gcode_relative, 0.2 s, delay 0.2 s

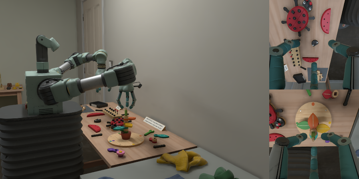R 471 -139 217, 0 -1 -100, -48 -88 0, 41, tips 0 -29 146, 25 14 147, -24 14 146. L 426 203 266, 0 0 -100, -84 -55 0, 81, tips 0 48 147, 42 -24 146, -42 -24 147. Base. Camera -71 -1409 549, 42 89 -17, 91 -42 1

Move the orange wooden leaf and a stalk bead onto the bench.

T1 G91 G1 X-0.2 Y-0.2 Z-17.7 A0.0 B0.0 C0.0 S41.0
T2 G91 G1 X0.0 Y0.0 Z0.0 A0.0 B0.0 C0.0 S81.1
